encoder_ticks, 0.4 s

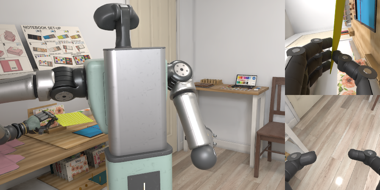R joints -36 1 36 125 -18 -32 116, 386 -500 729, 78 -35 -53, -41 -91 0, 48, tips 0 -34 129, 23 103 129, 0 32 131, -23 100 131. L joints 49 89 -98 109 39 43 57, 472 301 923, 54 -84 7, 26 9 -96, 0, tips 0 7 144, 23 -7 146, 0 -7 146, -23 -6 147. Torso joints 641. Base. Camera -1006 245 1300, 94 -28 -19, -29 -96 -3
1634,2061,2458,3470,1839,1686,3367,48,0,-34,129,23,103,129,0,32,131,-23,100,131,2601,3063,929,3290,2494,2543,2702,0,0,7,144,23,-7,146,0,-7,146,-23,-6,147,641,0,0,2048

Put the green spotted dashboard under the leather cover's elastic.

1634,2062,2458,3470,1839,1685,3367,48,0,-34,129,23,103,129,0,32,130,-23,103,128,2579,3092,920,3366,2429,2474,2766,0,0,-8,137,23,0,143,0,0,143,-23,3,143,641,0,0,2048
